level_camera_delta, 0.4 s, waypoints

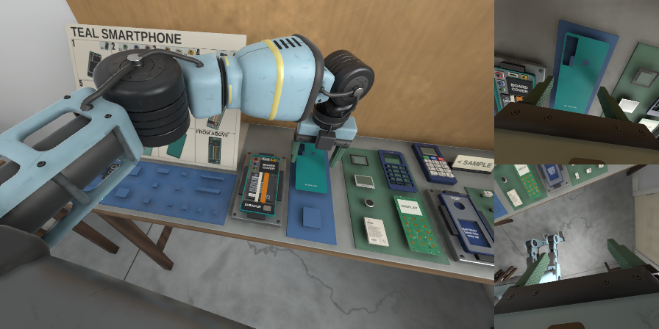R 433 129 -50, 0 100 0, 96 0 -28, 110. L 163 382 338, 0 100 0, 98 0 -17, 84. Base. Head 16 50. Camera 415, 0 77 64, 100 0 0

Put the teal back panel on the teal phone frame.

R500500500500500500500 L500508501501500501500 B500500500
